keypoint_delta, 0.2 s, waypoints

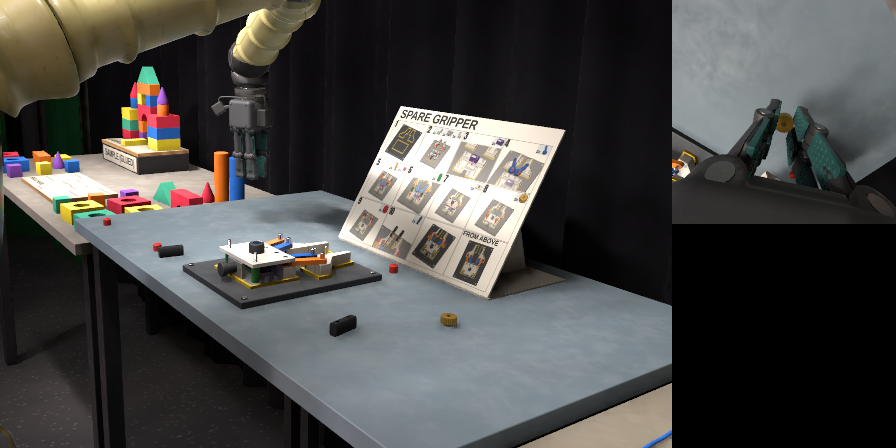R -174 284 1565, 1 100 1, 51 -1 86, 19. Base. Camera 408, 1 25 97, 100 -2 0

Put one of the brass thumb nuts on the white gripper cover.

R502500438513500510481501482 B500500500
